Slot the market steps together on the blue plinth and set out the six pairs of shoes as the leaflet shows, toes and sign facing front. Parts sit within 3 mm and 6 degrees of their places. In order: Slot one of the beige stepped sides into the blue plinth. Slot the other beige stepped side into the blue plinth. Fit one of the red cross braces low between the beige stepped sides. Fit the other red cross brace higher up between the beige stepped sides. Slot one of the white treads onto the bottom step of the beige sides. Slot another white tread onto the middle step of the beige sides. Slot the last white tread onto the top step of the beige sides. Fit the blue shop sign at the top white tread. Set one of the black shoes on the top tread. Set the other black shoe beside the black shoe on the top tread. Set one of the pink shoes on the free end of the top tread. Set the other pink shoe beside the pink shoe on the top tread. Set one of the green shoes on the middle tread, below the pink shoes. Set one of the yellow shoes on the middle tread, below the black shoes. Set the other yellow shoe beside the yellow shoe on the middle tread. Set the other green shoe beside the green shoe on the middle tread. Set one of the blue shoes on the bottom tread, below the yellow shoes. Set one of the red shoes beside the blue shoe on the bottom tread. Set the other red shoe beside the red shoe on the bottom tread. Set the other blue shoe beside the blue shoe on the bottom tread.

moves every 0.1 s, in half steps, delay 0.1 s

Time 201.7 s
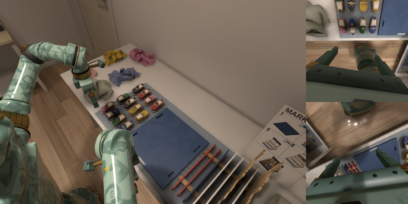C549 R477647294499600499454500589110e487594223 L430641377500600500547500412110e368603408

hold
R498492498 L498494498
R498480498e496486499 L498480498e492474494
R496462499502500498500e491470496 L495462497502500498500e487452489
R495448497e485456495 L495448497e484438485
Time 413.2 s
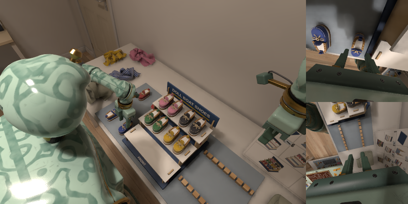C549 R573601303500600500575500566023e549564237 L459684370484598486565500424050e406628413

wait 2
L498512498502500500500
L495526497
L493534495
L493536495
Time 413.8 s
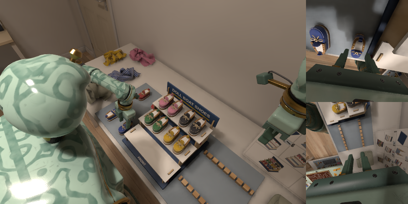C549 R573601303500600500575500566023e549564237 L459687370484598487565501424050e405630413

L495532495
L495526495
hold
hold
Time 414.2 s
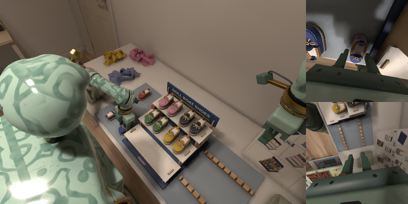C549 R573601303500600500575500566023e549564237 L458694369484598487565501424050e404634412

L500500500
L500500500500500500494
hold
L500498500500500500494
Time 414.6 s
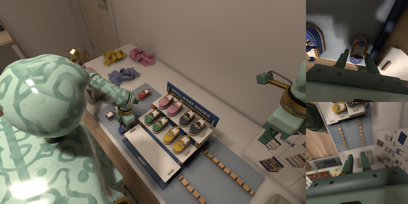C549 R573601303500600500575500566023e549564237 L457694369484598487565501424044e404634411

hold
L500500500500500500494
hold
hold
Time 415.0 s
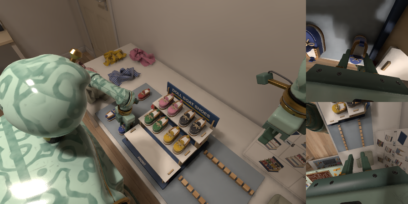C549 R573601303500600500575500566023e549564237 L458694369484598487565501424039e404634411

hold
L500476500
L502448502
L506416499
L508394492
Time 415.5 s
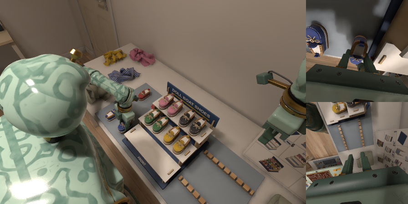C549 R573601303500600500575500566023e549564237 L458687369485598487565500424039e405631413

L518384479e542430515
L529386465e565432506
L545400447
L562418430
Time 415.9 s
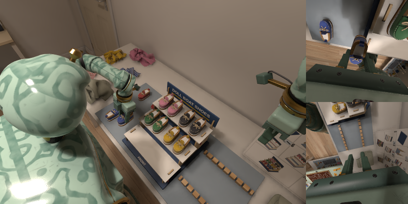C549 R573601303500600500575500566023e549564237 L463663364485598487566500424039e413617415

L573448417500498502500
L580474410498498500500e621480454
L585492407e616500443
L585500407498498498500e608504434
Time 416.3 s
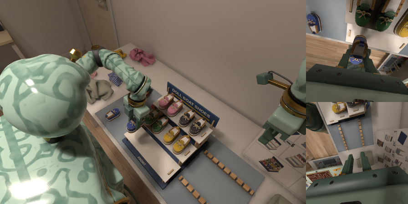C549 R573601303500600500575500566023e549564237 L479654346483598487566501425039e438606409

L585504407e600506426
L579510414e585512425
L556530440
L528550469
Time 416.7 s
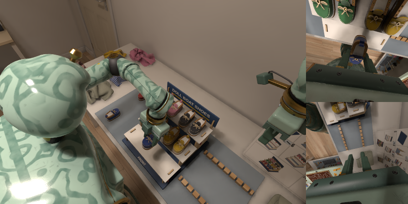C549 R573601303500600500575500566023e549564237 L495655330483598486566501425039e460607393

L510562490497498497500
L503564497
L500564500e493556495
L500564500e492556494
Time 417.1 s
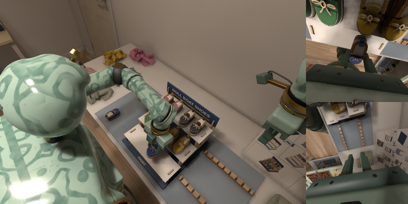C549 R573601303500600500575500566023e549564238 L499668326484598485567499426039e462616390

L500556500e492546494
L500542500e494534493
L498522500
hold
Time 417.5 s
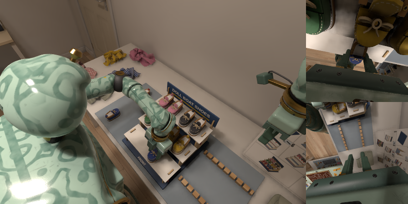C549 R573601303500600500575500566023e549564237 L499679326484598485567500426039e461626388

hold
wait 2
L500502500500500502518
hold
L498502500500500500500
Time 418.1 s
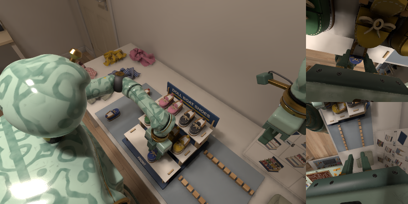C549 R573601303500600500575500566023e549564237 L499679326484598485567500426041e460627388

hold
L500498498
L500498498
hold
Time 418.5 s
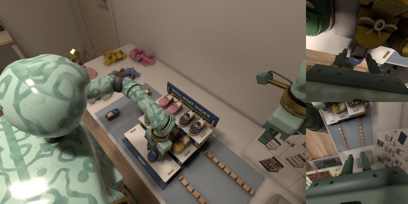C549 R573601303500600500575500566023e549564237 L498680326484598485567500426057e460627388

hold
L503476503
L506450507500500500494
L505422511
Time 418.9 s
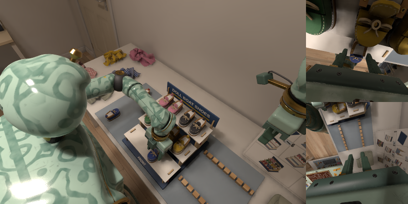C549 R573601303500600500575500566023e549564237 L499676326484598485567500426057e461626389

L501408520e500432516
L492414553502500498500e477438534
L483434586503502497500e451450554
L476462610505502497500e434472560
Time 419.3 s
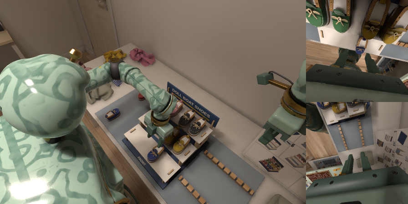C549 R573601303500600500575500566023e549564237 L499659334486598486567499426051e459612393

L474484621505502495500e422492561
L475500623505502495500e416504556
L475506625505502497500e419510547
L475506625507502496500e423512538
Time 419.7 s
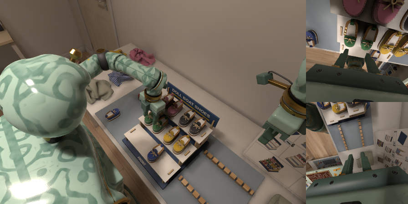C549 R573601303500600500575500566023e549564237 L494656360489599490566499425051e444609406

L475504625507502494500e423514532
L475504625507502494500e426514525
L474506627507500496500e431514520
L473508625505500497500
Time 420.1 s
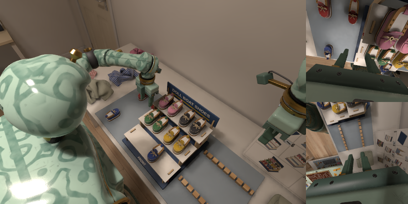C549 R573601303500600500575500566023e549564237 L489657386493600494565500424051e427612413

L475510625505502495500
L477518624507502494500
L476530618507502494500
L478554608507502494500
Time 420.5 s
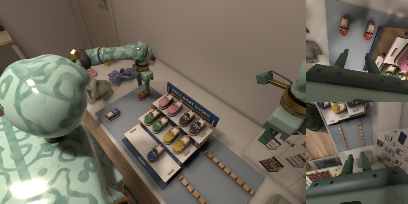C549 R573601303500600500575500566023e549564237 L483660413497600497564500423051e415615415

L482576592
L490590562e491558486
L495590532504500499500e496556484
L496572511
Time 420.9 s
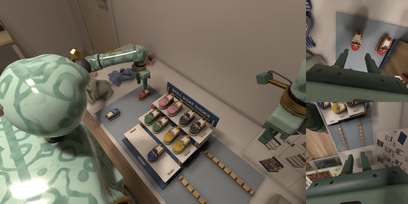C549 R573601303500600500575500566023e549564237 L480676429498600499564500423051e411625414

L498548502
L500524500
hold
L500502498
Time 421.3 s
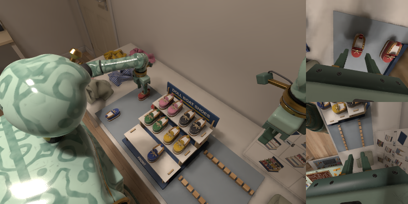C549 R573601303500600500575500566023e549564237 L480684430499600501564501423051e411631412

hold
hold
hold
L500512498
L500528498
